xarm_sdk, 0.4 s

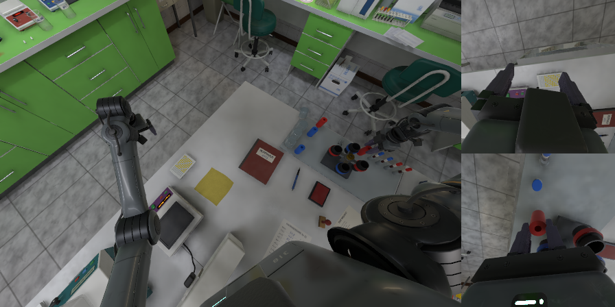R 119 -786 101, 0 -1 -100, -77 64 -1, 33. L 663 146 228, 14 10 -98, 4 -99 -10, 94. Camera 208 -28 814, 31 -18 -93, -50 -86 0
right.set_servo_cartesian([119.1, -785.8, 101.1, -179.6, -0.3, -129.5])
right.set_gripper_position(294)
left.set_servo_cartesian([662.5, 145.8, 228.0, -174.3, -8.1, 1.4])
left.set_gripper_position(850)

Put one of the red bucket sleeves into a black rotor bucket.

right.set_servo_cartesian([99.0, -747.7, 180.7, -180.0, 3.7, -129.5])
right.set_gripper_position(205)
left.set_servo_cartesian([662.4, 145.4, 228.0, -174.3, -8.1, 1.4])
